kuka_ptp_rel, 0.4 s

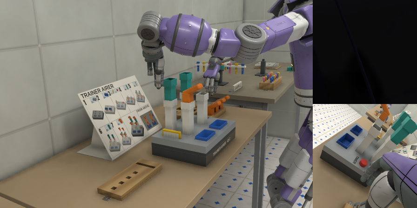R joints 58 67 -65 117 83 -47 -31, 376 -174 176, 1 0 -100, 34 94 0, 44, tips 15 17 124, 24 76 126, 6 76 125, -10 40 66. L joints 84 48 -40 53 95 -100 -78, 531 366 332, 0 0 -100, -19 98 0, 20, tips 15 -29 124, 23 -64 126, 6 -64 125, -10 -40 66. Torso joints 499. Base. Camera 299 1413 563, 22 -94 -27, -98 -22 -4

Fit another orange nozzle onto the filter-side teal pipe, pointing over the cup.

R: PTP_REL {A1 -5.75, A2 2.84, A3 1.34, A4 -11.82, A5 13.89, A6 3.12, A7 -22.04}
R: GRIP(44.3)
L: PTP_REL {A1 0.04, A2 -0.03, A3 -0.01, A4 -0.13, A5 -0.01, A6 -0.02, A7 -0.09}
L: GRIP(20.5)
